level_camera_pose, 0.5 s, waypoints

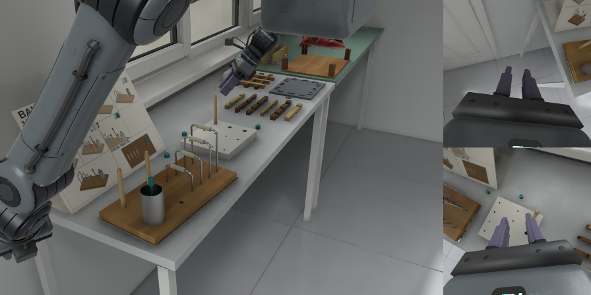R 7 503 1388, -63 77 -5, -8 0 100, 36. L -361 506 592, -39 77 51, 80 0 60, 25. Base. Camera 1483, 0 46 89, 100 0 0
R502626597437577495492500600036 L410626398461577551580500560025 B500500500

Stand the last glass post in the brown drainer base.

R502633609437577497496500600036 L410626398461577551580500560026
